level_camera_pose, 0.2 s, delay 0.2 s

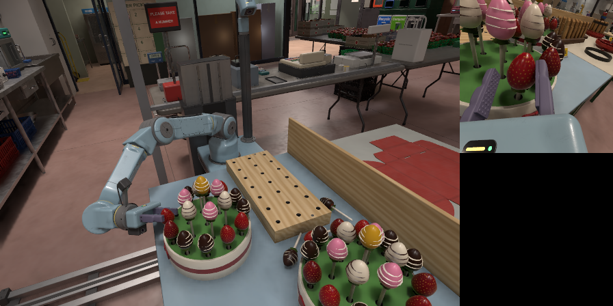R -202 435 461, 94 -18 -30, -34 -42 -84, 48. Base. Camera 556, -4 50 87, 100 7 0
R449609365594482470466458416048 B500500500

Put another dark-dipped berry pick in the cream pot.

R446601369595485473469455416048
